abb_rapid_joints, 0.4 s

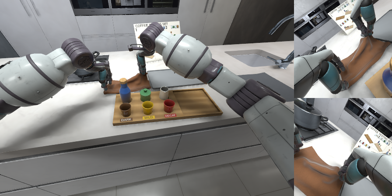R joints 103 22 -63 87 48 -81 39, 877 28 1006, 0 -1 -100, 96 28 0, 0, tips 19 47 154, 31 58 153, 5 60 155. L joints 91 51 -54 110 50 -83 47, 778 229 975, 1 0 -100, -100 4 -1, 37, tips 21 -29 153, 30 -87 154, 6 -87 154. Torso joints 403. Base. Head 0 42. Camera 231 0 1361, 74 0 -67, 0 -100 0
T_ROB_R: MoveAbsJ [103.3,22.1,-62.5,86.9,48.2,-81.2,39.5], vmax, fine, tool0;
T_ROB_R: g_MoveTo 0.0;
T_ROB_R: Set_thumb [19.3,46.7,154.0];
T_ROB_R: Set_index [30.7,58.0,153.4];
T_ROB_R: Set_middle [5.1,60.0,154.8];
T_ROB_L: MoveAbsJ [91.1,51.0,-53.8,110.5,49.6,-82.5,47.0], vmax, fine, tool0;
T_ROB_L: g_MoveTo 37.2;
T_ROB_L: Set_thumb [21.1,-29.4,152.9];
T_ROB_L: Set_index [29.9,-86.6,154.3];
T_ROB_L: Set_middle [5.6,-87.4,154.3];
Set_torso [403.2];
Set_base [0.0,0.0,0.0];
Set_head [-0.1,41.9];

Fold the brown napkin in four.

T_ROB_R: MoveAbsJ [104.4,25.0,-61.8,94.9,50.2,-86.3,43.1], vmax, fine, tool0;
T_ROB_R: g_MoveTo 0.2;
T_ROB_R: Set_thumb [24.7,78.2,141.4];
T_ROB_R: Set_index [28.2,41.5,145.9];
T_ROB_R: Set_middle [6.6,50.8,149.9];
T_ROB_L: g_MoveTo 37.6;
T_ROB_L: Set_thumb [21.3,-29.1,153.0];
T_ROB_L: Set_index [29.9,-86.7,154.3];
T_ROB_L: Set_middle [5.7,-87.5,154.3];
Set_base [0.1,-0.1,0.0];
